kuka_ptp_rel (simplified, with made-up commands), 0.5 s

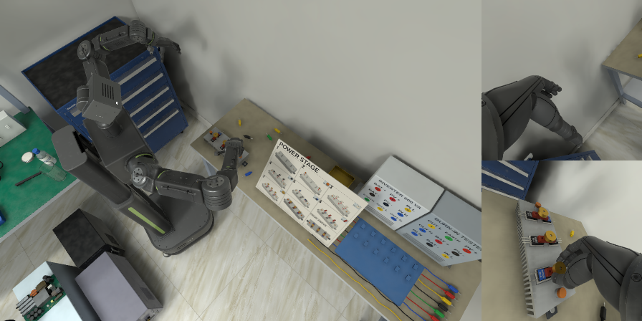R joints 120 56 -142 118 96 -23 -3, 463 -181 68, 0 -1 -100, 57 82 -1, 19, tips 13 25 104, 18 56 105, 3 57 105, -11 55 102, -23 56 92. L joints 147 78 -117 119 90 -81 40, 448 331 312, 0 0 -100, -100 0 0, 81, tips 13 10 103, 18 -89 104, 3 -90 105, -11 -90 102, -24 -88 86. Torso joints 675. Base. Camera 173 -792 1211, 22 42 -88, 82 -56 -7

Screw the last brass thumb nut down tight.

R: PTP_REL {A1 -7.11, A2 3.53, A3 9.32, A4 7.21, A5 -38.09, A6 -13.20, A7 51.56}
R: GRIP(1.9)
R: SET_thumb({thumb_x 1.5, thumb_y 14.8, thumb_z -7.8})
R: SET_index({index_x -0.3, index_y -11.0, index_z -4.3})
R: SET_middle({middle_x 0.0, middle_y -7.2, middle_z -1.9})
R: SET_ring({ring_x 0.0, ring_y -2.8, ring_z 0.0})
R: SET_little({little_x -0.1, little_y -1.7, little_z 0.0})
L: PTP_REL {A1 -0.09, A2 -0.04, A3 -0.07, A4 -0.01, A5 -0.06, A6 0.11, A7 0.03}
